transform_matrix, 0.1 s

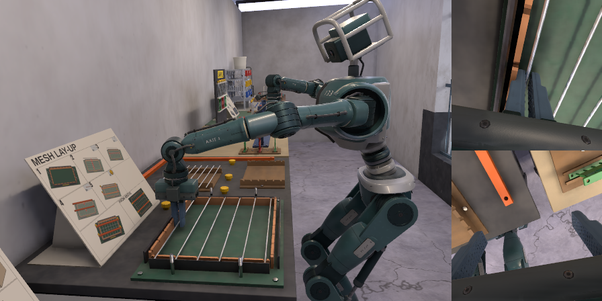R 329 -339 161, -1 -1 -100, -19 -98 1, 110. L 570 498 23, 0 0 -100, -100 0 0, 6. Base. Camera 272 1406 436, 17 -96 -22, -99 -16 -5
right matrix: 0.981 -0.193 -0.005 0.329 -0.193 -0.981 -0.005 -0.339 -0.004 0.006 -1.000 0.161; gripper: 0.110
left matrix: 0.004 -1.000 0.003 0.570 -1.000 -0.004 -0.002 0.498 0.002 -0.003 -1.000 0.023; gripper: 0.006
base: 0.000 0.000 0.000

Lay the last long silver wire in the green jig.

right matrix: 0.981 -0.193 -0.006 0.329 -0.193 -0.981 -0.005 -0.339 -0.005 0.006 -1.000 0.160
left matrix: 0.003 -1.000 0.009 0.570 -1.000 -0.003 -0.003 0.499 0.003 -0.009 -1.000 0.023; gripper: 0.013
